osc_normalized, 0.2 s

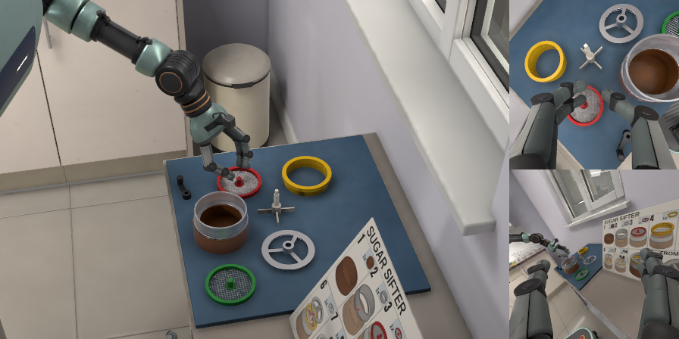R 451 -189 245, 34 94 -7, 88 -34 -34, 126, tips 0 -75 146, 12 74 147, -12 74 147. L 359 397 100, 49 -12 -86, -49 -85 -17, 21, tips 0 19 145, 12 -18 147, -12 -19 146. Camera 648 -853 1266, -14 72 -67, 98 19 0

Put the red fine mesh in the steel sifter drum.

[0.000, 0.000, 0.000, 0.000, 0.000, 0.000, -1.00, 0.000, 0.000, 0.000, 0.000, 0.000, 0.000, 0.000, 0.000, 0.000, -0.051, 0.183, -0.105, 0.158, 0.032, 0.010, 0.66, 0.000, 0.000, 0.000, 0.000, 0.000, 0.000, 0.000, 0.000, 0.000]
